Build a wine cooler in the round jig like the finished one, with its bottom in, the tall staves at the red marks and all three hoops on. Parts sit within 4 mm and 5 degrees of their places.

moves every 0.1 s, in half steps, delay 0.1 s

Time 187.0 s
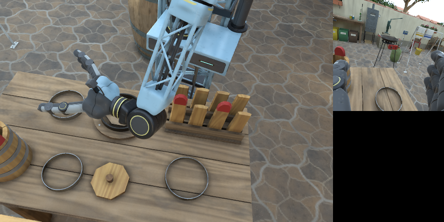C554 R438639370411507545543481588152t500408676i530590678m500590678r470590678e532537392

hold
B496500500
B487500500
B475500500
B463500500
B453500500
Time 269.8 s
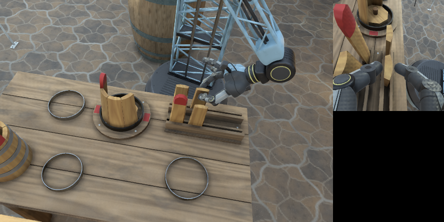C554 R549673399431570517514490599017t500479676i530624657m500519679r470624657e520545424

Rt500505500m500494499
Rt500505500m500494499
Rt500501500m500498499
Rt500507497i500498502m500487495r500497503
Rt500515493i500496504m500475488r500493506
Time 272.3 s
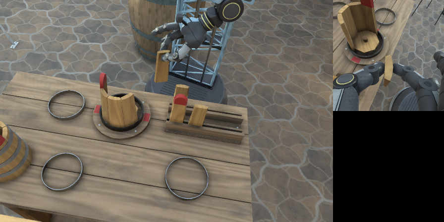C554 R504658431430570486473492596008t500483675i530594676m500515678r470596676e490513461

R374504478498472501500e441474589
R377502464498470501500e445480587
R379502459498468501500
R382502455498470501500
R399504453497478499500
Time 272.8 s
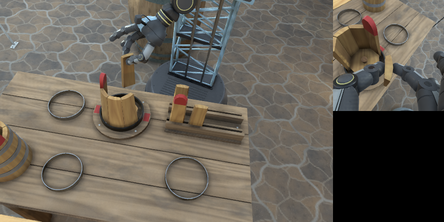C554 R471659421437570467448493585008t500483675i530594676m500515678r470596676e476509483

R422506452497488499500
R460512456
R491516463
R505512476
hold
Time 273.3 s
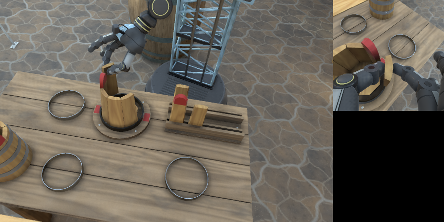C554 R462662411439571464443494582008t500483675i530594676m500515678r470596676e472512484

hold
hold
hold
hold
R501504491501496502500
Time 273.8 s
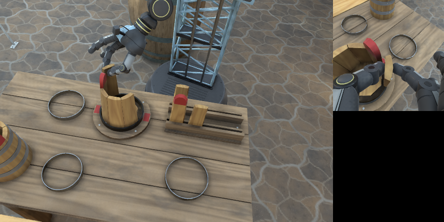C554 R462662411439570463443494582008t500483675i530594676m500515678r470596676e472512484

R503510486503494503500
R504516488505496502500
R503520492503500503500
R502524495e488528481
R503526497503500501500e487528484
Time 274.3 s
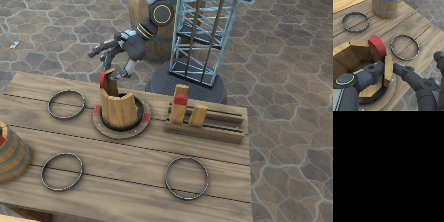C554 R462668408439570464441490580008t500483675i530594676m500515678r470596676e471517479

R501522497
R504518498503500501500
R504512498
hold
hold
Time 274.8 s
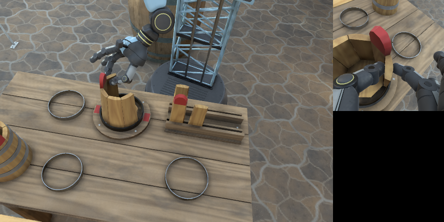C554 R463671408438570465441488580008t500483675i530594676m500515678r470596676e469521476

hold
Rt500514494m500476489r500499500
Rt500505498m500492497
Rt500499500m500500501r500501500
Rm500501500r500501500
Rt500499500
Rt500499500m500500499
Rt500497500m500502499
Rt500492500i500510495m500507499r500509495
Rt500489500i500517491m500511500r500517491
Rt500492500i500517490m500508500r500520488
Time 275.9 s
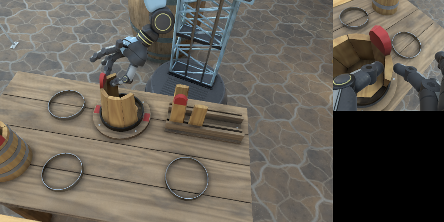C554 R463671408438570465441488580029t500473675i530607670m500525678r470608670e469521476

Ri500516489m500504501r500516489
Ri500514490r500511491
Ri500511492r500508493
hold
Ri500502498
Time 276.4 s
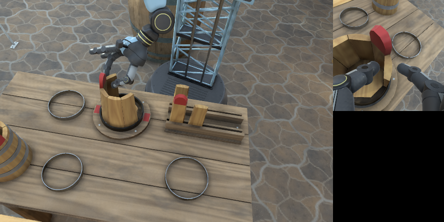C554 R463671408438570465441488580034t500470675i530623658m500528678r470623658e469521476

Rr500502499
hold
R500498500
R500482500
R500462500
R504442500
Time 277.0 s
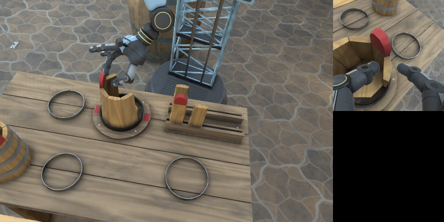C554 R463667408438570465441488580034t500470675i530624657m500527678r470625657e471517477

R514430497500502500500
R541430485500510500500t500500501e555444501
R576440473500520500500e561462471
R601464463500528500500e562490436
R614486457500532500500e559518413
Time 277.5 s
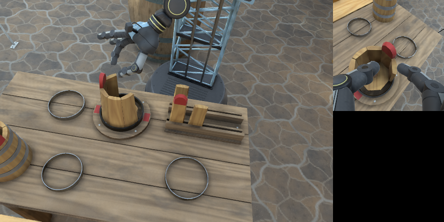C554 R481651402433570474455489589034t500470676i530624657m500527678r470625657e486506474

R620498455500534500500e558534403
R622500454500536500500e560542404
R624498456502536499500e562544408
R623500456502534499500e563548411
R621500457500534500500e565550417
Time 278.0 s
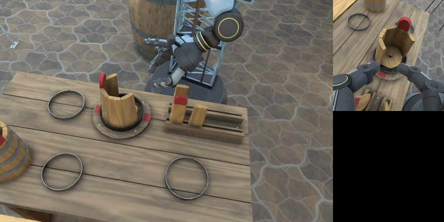C554 R514650391429570497486489598034t500470676i530624657m500527678r470625657e502516450

R621500457500534500500e568554423
R619502458500534500500e569556426
R613508460500532500500e569558431
R592528467498524501500e560560441
R567548475498514501500e547562451
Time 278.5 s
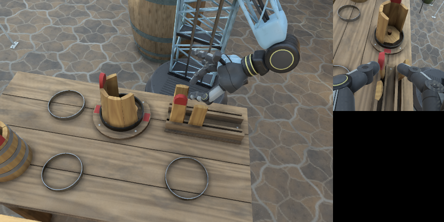C554 R542653382431570516512490599034t500470676i530624657m500527678r470625657e521531430

R536552487500506500500
R513542495
R500522500
hold
R500500500
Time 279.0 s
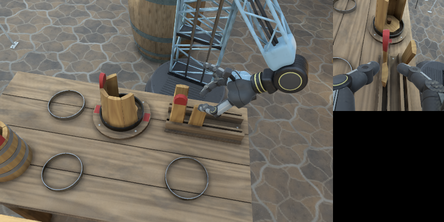C554 R547661380431570518515490598034t500470676i530624657m500527678r470625657e525539425

R500500500
R500502500
R500512500
R501524497
R500534496500498500500
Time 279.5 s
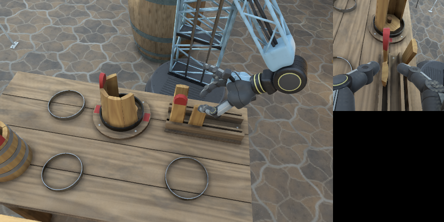C554 R547664380431570518515490598034t500470676i530624657m500527678r470625657e525541424

R501540497
R501538502
R500530500
R500516500
hold
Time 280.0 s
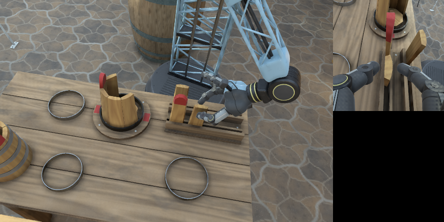C554 R547673379431570517514490598034t500470676i530624657m500527678r470625657e526547421

hold
Rt500503500m500498500
R498500501t500506500m500494500
hold
Rt500506500m500494500
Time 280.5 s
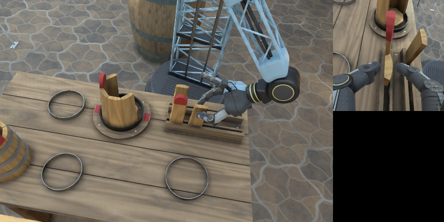C554 R547673379431570517514490599025t500475676i530624657m500523678r470625657e526547421

Rt500506500m500494500
Rt500506500m500494500
Rt500506500m500494500
Rt500506500m500494500
Rt500504498m500494497
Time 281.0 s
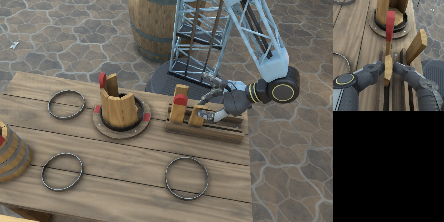C554 R547673379431570517514490599012t500482677i530624657m500517679r470625657e526547421

R500500500t500511495i500495505m500482492r500496503
Rt500518491i500493506m500471485r500493506
Rt500520490i500493506m500469483r500493506
Rt500520491i500492506m500469484r500492506
Ri500492506r500492506
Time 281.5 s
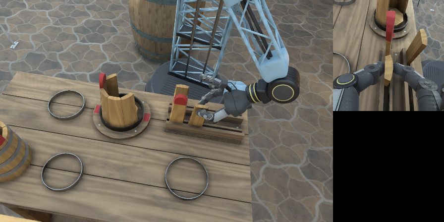C554 R547673379431570517514490598008t500483675i530616664m500515678r470617664e526547421

Ri500492506r500492506
Ri500492505r500492505
Ri500493504r500492505
R500496500i500495503r500493504
R500480500i500494503r500493504
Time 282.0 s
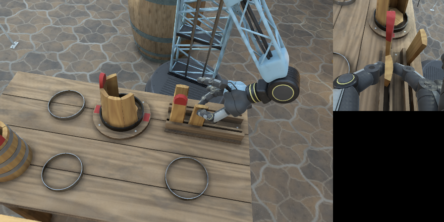C554 R547672379431570517514490598008t500483675i530604672m500515678r470604672e526547421

R500462500
R501442502e490462519
R498426501i500495502r500497501e488452524
R498410501e491442530
R500396500i500495502r500497501
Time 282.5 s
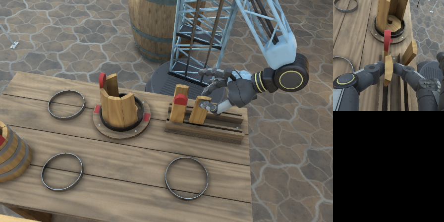C554 R547656379431570517514490599008t500483675i530597675m500515678r470598675e524535427

R498384505r500497501
R490376513498502501500
R474382532e479416565
R457400552e468418576
R438438575501502502500e463426578
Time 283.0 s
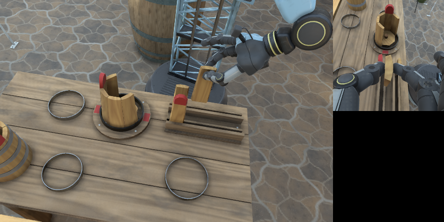C554 R541625386431571516514492599008t500483675i530594676m500515678r470595676e520512444

R426474593e458438578
R416504595501502502500e454452573
R406518588e455462568
R397522575500504500500e454470562
R389522563e453478558
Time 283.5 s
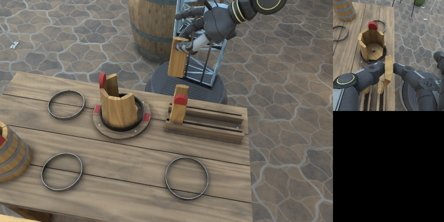C554 R517625410431570516515492599008t500483675i530594676m500515678r470595676e508499464

R382522544500502500500e450488553
R377524527e451498544
R381538514498502501500e449514528
R390556506e445532508
R412582497e444554480
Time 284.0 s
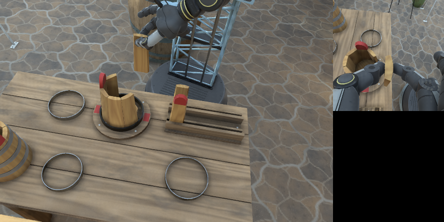C554 R482637417431570517517493598008t500483675i530594676m500515678r470595676e493501473

R438600491e448572458
R464602487e460578449
R484592487498500501500e471572449
R497570488e483558457
R503550490
